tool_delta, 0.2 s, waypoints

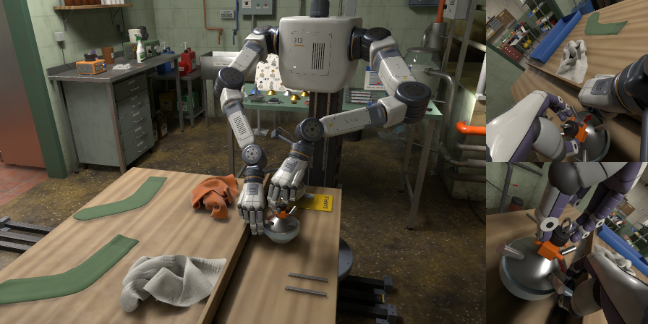R 34 639 929, 2 98 -18, -14 -18 -97, 13, tips 15 32 124, 23 60 125, 7 60 125, -11 43 56, -22 42 51. L 103 545 917, 0 100 1, 65 -1 76, 39, tips 15 -20 124, 23 -74 126, 6 -74 126, -10 -40 66, -22 -39 60. Base. Camera 662, -1 41 91, 100 2 0

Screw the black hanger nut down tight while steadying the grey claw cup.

R500500500500500501487t500516495i499491497m500495498r500500500l501499500 L500499500500500448501t500501500i500500500m500499500r500500500l500499499 B500500500
